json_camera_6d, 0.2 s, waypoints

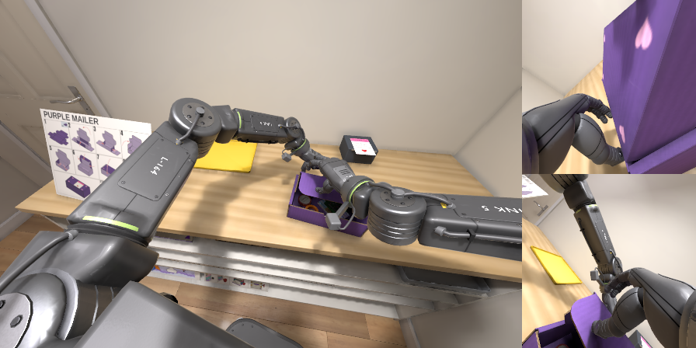R 141 11 454, -16 21 96, -25 -95 17, 47, tips 13 10 105, 20 69 105, 5 69 105, -8 33 56, -18 33 50. L 189 13 627, 10 75 65, -97 -7 23, 50, tips 12 -8 104, 20 -71 106, 5 -70 106, -8 -34 56, -18 -33 50. Base. Camera 507, 0 -72 -70
{"right": {"position": [0.141, 0.011, 0.454], "rotation": [-0.954, 0.213, -0.209, -0.249, -0.954, 0.165], "gripper": 0.047, "thumb": [0.013, 0.010, 0.105], "index": [0.020, 0.069, 0.105], "middle": [0.005, 0.069, 0.105], "ring": [-0.008, 0.033, 0.056], "little": [-0.018, 0.033, 0.050]}, "left": {"position": [0.189, 0.013, 0.627], "rotation": [-0.220, 0.657, -0.721, -0.971, -0.073, 0.229], "gripper": 0.050, "thumb": [0.012, -0.008, 0.104], "index": [0.020, -0.071, 0.106], "middle": [0.005, -0.070, 0.106], "ring": [-0.008, -0.034, 0.056], "little": [-0.018, -0.033, 0.050]}, "base": [0.000, 0.000, 0.000]}

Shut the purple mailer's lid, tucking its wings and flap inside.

{"right": {"position": [0.137, 0.050, 0.478], "rotation": [-0.954, 0.211, -0.211, -0.240, -0.963, 0.122], "gripper": 0.048, "thumb": [0.013, 0.009, 0.105], "index": [0.020, 0.069, 0.105], "middle": [0.005, 0.070, 0.105], "ring": [-0.008, 0.034, 0.056], "little": [-0.018, 0.033, 0.049]}, "left": {"position": [0.190, 0.013, 0.628], "rotation": [-0.232, 0.652, -0.722, -0.967, -0.077, 0.241], "gripper": 0.049, "thumb": [0.012, -0.008, 0.104], "index": [0.020, -0.070, 0.106], "middle": [0.005, -0.070, 0.106], "ring": [-0.008, -0.034, 0.056], "little": [-0.017, -0.033, 0.050]}, "base": [0.000, 0.000, 0.000]}
